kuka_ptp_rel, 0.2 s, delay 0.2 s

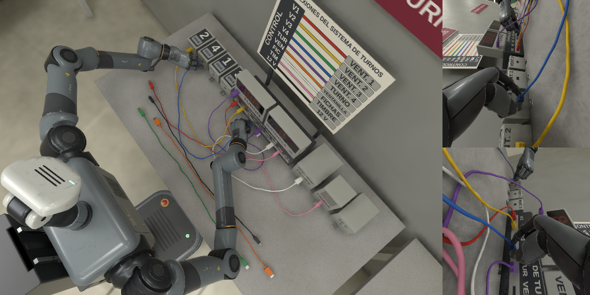R joints 32 26 -56 91 0 -29 -1, 642 40 868, 71 -1 -71, 27 93 25, 1, tips 15 35 123, 25 60 125, 6 45 63, -14 43 56. L joints 50 79 -93 75 33 36 2, 648 421 868, 69 -1 -72, -25 93 -25, 1, tips 15 -36 123, 25 -60 124, 6 -45 63, -14 -43 56. Torso joints 662. Base. Camera 289 -247 1982, 18 24 -95, 80 -60 0

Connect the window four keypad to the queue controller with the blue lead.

R: PTP_REL {A1 -0.04, A2 -0.20, A3 0.27, A4 -0.67, A5 0.23, A6 0.95, A7 0.11}
R: GRIP(0.0)
L: PTP_REL {A1 -0.14, A2 -0.65, A3 -0.02, A4 -1.03, A5 0.30, A6 0.90, A7 0.26}
L: GRIP(0.0)
